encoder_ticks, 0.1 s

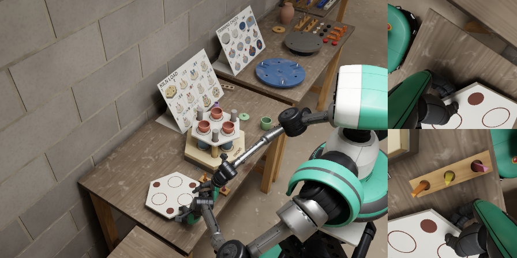R joints 58 5 -95 67 38 -51 -130, 514 115 44, 78 46 -43, -37 -22 -90, 6, tips 16 41 123, 24 64 125, 6 61 126, -10 41 62, -21 40 56. L joints 39 53 -71 95 41 -44 -148, 515 223 49, 86 -30 -42, 40 -14 91, 4, tips 16 -47 122, 23 -66 125, 6 -66 125, -9 -40 62, -21 -39 56. Torso joints 347. Base. Camera -33 894 1322, 42 -59 -68, -82 -57 -1
2709,2100,964,2811,2484,1471,567,6,16,41,123,24,64,125,6,61,126,-10,41,62,-21,40,56,2495,2650,1245,3126,2516,1545,364,4,16,-47,122,23,-66,125,6,-66,125,-9,-40,62,-21,-39,56,347,0,0,2048

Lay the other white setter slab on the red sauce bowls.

2677,2138,957,2863,2304,1534,695,0,16,49,120,23,56,123,6,50,122,-11,41,61,-21,41,55,2422,2674,1276,3151,2364,1660,466,0,19,-70,109,22,-47,118,5,-47,116,-9,-40,59,-20,-39,55,347,0,0,2048
